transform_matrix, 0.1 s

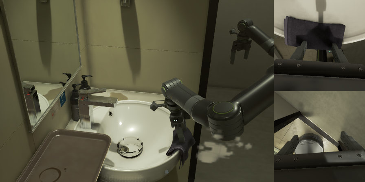R 641 -234 924, 0 0 -100, 0 -100 0, 110. L 313 498 924, -19 -17 -97, 67 -74 0, 65. Camera -376 1195 1704, 70 -49 -52, -57 -82 0
right matrix: 1.000 0.000 -0.002 0.641 0.000 -1.000 -0.002 -0.234 -0.002 0.002 -1.000 0.924; gripper: 0.110
left matrix: 0.720 0.668 -0.188 0.313 0.645 -0.744 -0.175 0.498 -0.257 0.004 -0.966 0.924; gripper: 0.065

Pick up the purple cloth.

right matrix: 1.000 0.000 -0.001 0.641 0.000 -1.000 -0.001 -0.234 -0.001 0.001 -1.000 0.924
left matrix: 0.719 0.669 -0.190 0.311 0.645 -0.744 -0.176 0.499 -0.259 0.004 -0.966 0.922; gripper: 0.055
